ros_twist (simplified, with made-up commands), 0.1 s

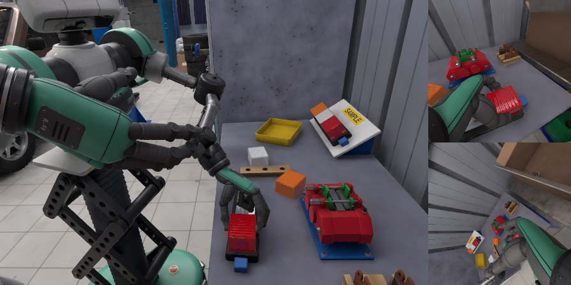R 457 -313 409, 15 98 -14, 78 -20 -59, 96, tips 15 -12 123, 21 106 124, 4 106 125, -13 107 122, -28 104 102. L 505 -138 59, 10 -51 -85, -99 -16 -2, 53, tips 18 -14 124, 24 -82 125, 7 -81 125, -10 -43 56, -22 -41 51. Base. Camera 634 -587 513, -33 83 -45, 94 34 -8

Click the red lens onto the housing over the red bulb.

right_twist: {linear: {x: 0.000, y: 0.000, z: 0.000}, angular: {x: 0.00, y: 0.00, z: 0.00}}
right_gripper: {position: 0.096}
right_thumb: {thumb_x: 0.000, thumb_y: 0.000, thumb_z: 0.000}
right_index: {index_x: 0.000, index_y: 0.000, index_z: 0.000}
right_middle: {middle_x: 0.000, middle_y: 0.000, middle_z: 0.000}
right_ring: {ring_x: 0.000, ring_y: 0.000, ring_z: 0.000}
right_little: {little_x: 0.000, little_y: 0.000, little_z: 0.000}
left_twist: {linear: {x: -0.001, y: 0.001, z: -0.034}, angular: {x: 0.00, y: 0.00, z: 0.00}}
left_gripper: {position: 0.038}
left_thumb: {thumb_x: 0.000, thumb_y: 0.000, thumb_z: 0.000}
left_index: {index_x: 0.000, index_y: 0.000, index_z: 0.000}
left_middle: {middle_x: 0.000, middle_y: 0.000, middle_z: 0.000}
left_ring: {ring_x: 0.000, ring_y: 0.000, ring_z: 0.000}
left_little: {little_x: 0.000, little_y: 0.000, little_z: 0.000}
cmd_vel: {linear: {x: 0.000, y: 0.000}, angular: {z: 0.00}}
